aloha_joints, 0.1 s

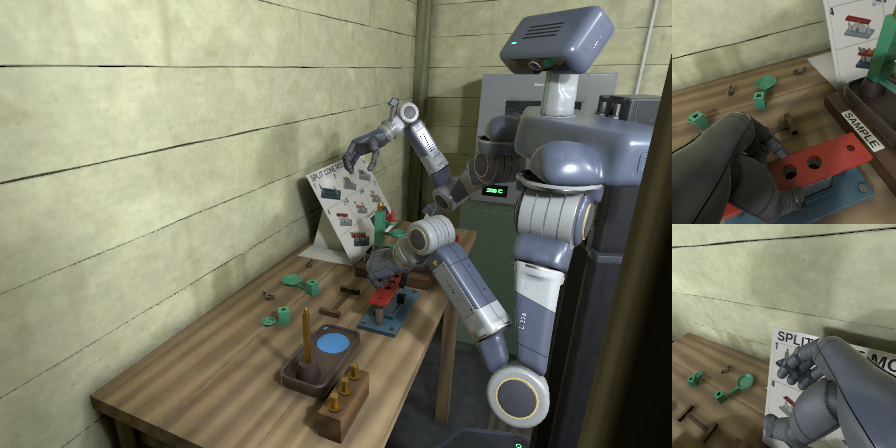R joints 68 62 -31 100 88 -97 36, 456 -302 281, 6 70 -71, 100 -9 0, 44, tips 15 17 124, 21 76 126, 4 77 126, -12 77 122, -27 79 109. L joints 59 27 -81 132 39 -86 39, 350 29 80, -15 -45 -88, -95 30 1, 22, tips 16 -21 124, 15 -71 126, 6 -45 63, -10 -43 56, -22 -42 51. Torso joints 546. Base. Camera 341 925 547, 14 -93 -34, -99 -15 -1
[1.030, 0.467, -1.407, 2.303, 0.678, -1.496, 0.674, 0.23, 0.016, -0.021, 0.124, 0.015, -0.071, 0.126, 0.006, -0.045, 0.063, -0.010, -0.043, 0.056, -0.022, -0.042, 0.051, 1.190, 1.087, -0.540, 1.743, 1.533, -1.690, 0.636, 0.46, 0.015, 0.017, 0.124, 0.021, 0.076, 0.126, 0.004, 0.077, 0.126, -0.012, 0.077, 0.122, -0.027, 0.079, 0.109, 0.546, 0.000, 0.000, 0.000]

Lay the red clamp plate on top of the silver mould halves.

[1.079, 0.437, -1.452, 2.298, 0.660, -1.482, 0.641, 0.07, 0.017, -0.033, 0.122, 0.017, -0.058, 0.122, 0.006, -0.045, 0.063, -0.010, -0.043, 0.056, -0.021, -0.042, 0.051, 1.190, 1.087, -0.539, 1.743, 1.534, -1.690, 0.636, 0.46, 0.015, 0.017, 0.124, 0.021, 0.076, 0.126, 0.004, 0.077, 0.125, -0.012, 0.077, 0.122, -0.027, 0.079, 0.109, 0.546, 0.000, 0.000, 0.000]
